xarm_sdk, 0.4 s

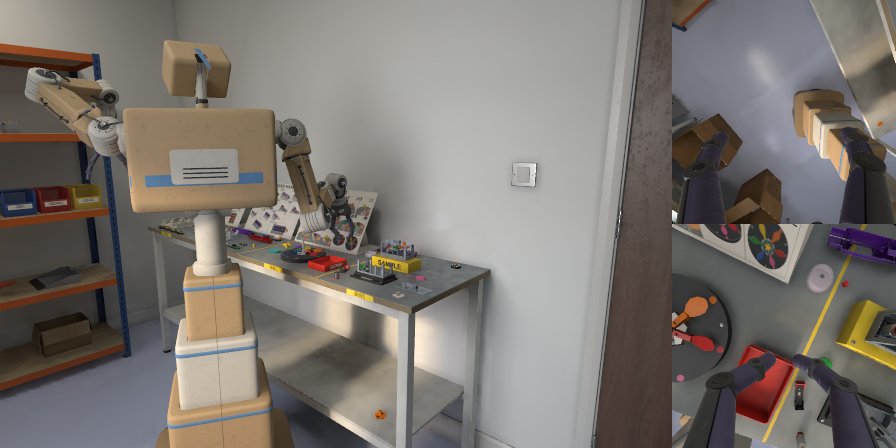R 210 -520 113, 15 -17 -97, -61 -79 5, 19, tips 0 -18 146, 0 18 147. L 335 351 380, 0 0 -100, 0 -100 0, 126, tips 0 75 146, 0 -74 147. Base. Camera -1455 -25 501, 95 -26 -19, -27 -96 -1
right.set_servo_cartesian([210.2, -519.7, 112.5, 177.2, -12.9, -37.3])
right.set_gripper_position(126)
right.move_thumb(0.0, -17.7, 146.3)
right.move_index(0.0, 17.6, 146.8)
left.set_servo_cartesian([335.2, 350.8, 379.5, -180.0, 0.1, 0.0])
left.set_gripper_position(850)
left.move_thumb(0.0, 74.6, 146.0)
left.move_index(0.0, -74.0, 146.6)
base.move(0.0, 0.0, 0.0)

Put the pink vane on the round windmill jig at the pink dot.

right.set_servo_cartesian([119.5, -574.0, 112.4, 168.2, -7.8, -14.3])
right.set_gripper_position(124)
right.move_index(0.0, 17.3, 147.1)
left.set_servo_cartesian([335.1, 350.7, 379.6, -180.0, 0.1, 0.0])
base.move(0.0, -0.1, 0.0)
